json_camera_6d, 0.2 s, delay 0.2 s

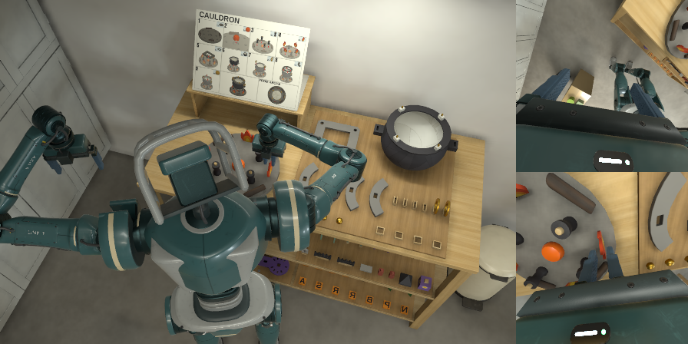R 42 -38 1660, 4 55 83, 95 23 -20, 18. L -514 -14 1307, 4 55 84, 99 -11 3, 110. Base. Camera 1469, -4 -55 -84
{"right": {"position": [0.042, -0.038, 1.660], "rotation": [0.298, -0.801, 0.519, 0.954, 0.226, -0.198], "gripper": 0.018}, "left": {"position": [-0.514, -0.014, 1.307], "rotation": [-0.104, -0.830, 0.549, 0.994, -0.107, 0.027], "gripper": 0.110}, "base": [0.000, 0.000, 0.000]}

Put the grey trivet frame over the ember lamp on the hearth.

{"right": {"position": [0.079, -0.070, 1.645], "rotation": [0.123, -0.827, 0.549, 0.991, 0.078, -0.104], "gripper": 0.047}, "left": {"position": [-0.514, -0.014, 1.307], "rotation": [-0.104, -0.830, 0.549, 0.994, -0.107, 0.027], "gripper": 0.110}, "base": [0.000, 0.000, 0.000]}
